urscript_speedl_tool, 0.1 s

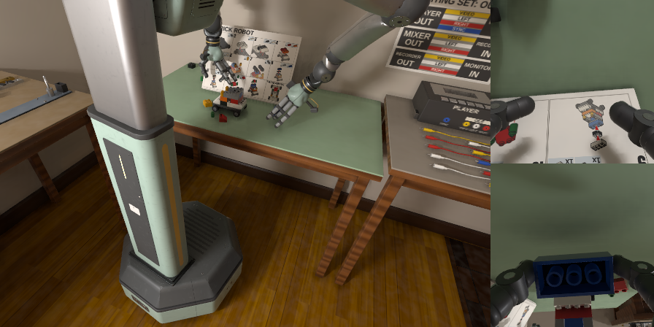R 169 510 972, -54 82 21, -36 0 -93, 58, tips 0 -38 145, 23 79 145, 0 38 146, -23 77 145. L -115 482 1210, 1 100 0, -87 0 49, 60, tips 0 40 137, 23 -103 129, 0 -38 139, -23 -102 129. Base. Camera 1299, 4 63 78, 100 -7 0

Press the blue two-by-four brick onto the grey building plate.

speedl(in_tool([0.050, -0.003, 0.068, 0.00, 0.00, 0.00]), a=5) # right
rq_move(167) # right
set_thumb([0.000, 0.000, 0.000]) # right
set_index([0.000, 0.000, 0.000]) # right
set_middle([0.000, 0.000, 0.000]) # right
set_ring([0.000, 0.000, 0.000]) # right
speedl(in_tool([0.000, 0.000, 0.000, 0.00, 0.00, 0.00]), a=5) # left
rq_move(134) # left
set_thumb([0.000, 0.000, 0.000]) # left
set_index([0.000, 0.000, 0.000]) # left
set_middle([0.000, 0.000, 0.000]) # left
set_ring([0.000, 0.000, 0.000]) # left
set_base([0.000, 0.000, 0.00])
